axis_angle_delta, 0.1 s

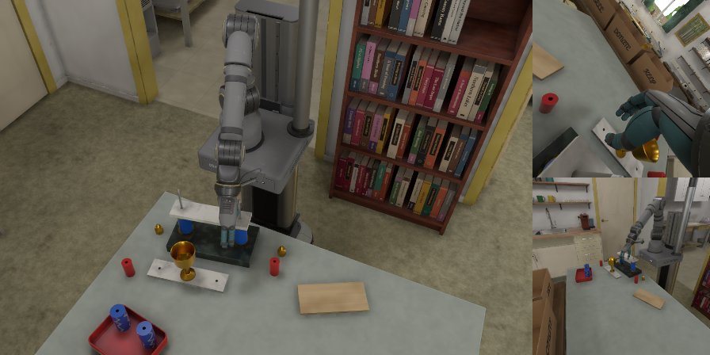R 457 171 949, 0 -1 -100, 96 29 0, 34, tips 13 17 104, 18 62 105, 3 65 105. Base. Camera 1100 560 1954, -63 -28 -73, -41 91 0

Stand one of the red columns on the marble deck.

position: -0.7 5.8 -0.8; rotation: 0.13 0.06 0.99 3.5; gripper: 4.0; thumb: 0.0 -0.4 0.0; index: 0.0 0.3 0.0; middle: 0.0 0.2 0.1
